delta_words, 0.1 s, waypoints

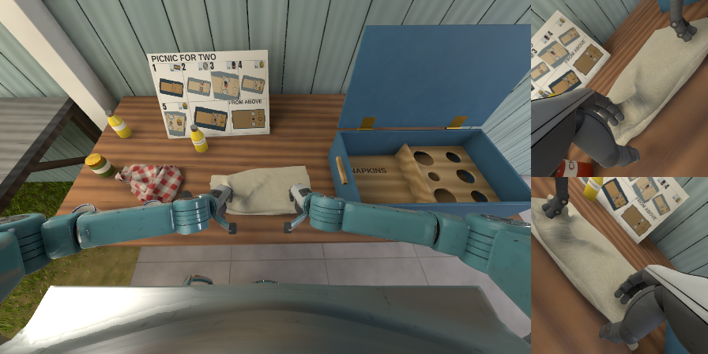R 99 603 271, 0 100 0, -18 0 98, 50, tips 15 13 125, 21 79 126, 4 77 126. L -127 602 266, -1 100 -1, -16 -1 -99, 51, tips 15 -13 124, 21 -79 125, 4 -79 125. Base. Head 0 57. Camera 628, 0 84 54, 100 0 0

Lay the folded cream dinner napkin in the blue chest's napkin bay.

R left 3 up 24 near 2 tipaway 0 open 2t500500499i500502500m500504500 L right 3 up 23 near 4 tipaway 0 open 1t500500500i500498500m500499500 B500500500 E499499
